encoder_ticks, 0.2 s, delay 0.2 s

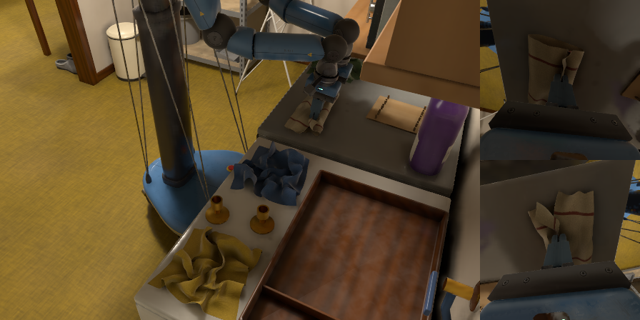R joints -15 18 75 2 -99 -74, 509 -92 885, -10 0 -99, -99 1 10, 2. L joints -23 23 68 3 -97 -68, 511 24 888, -11 0 -99, 99 -1 -11, 2. Torso joints 796. Base. Camera 757 -1108 1610, -33 66 -67, 89 45 0
1874,2257,2897,2066,925,1206,2,1788,2309,2825,2078,946,1279,2,796,0,0,2048

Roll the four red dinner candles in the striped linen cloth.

1874,2257,2895,2066,927,1206,3,1788,2309,2824,2077,947,1279,3,796,0,0,2048
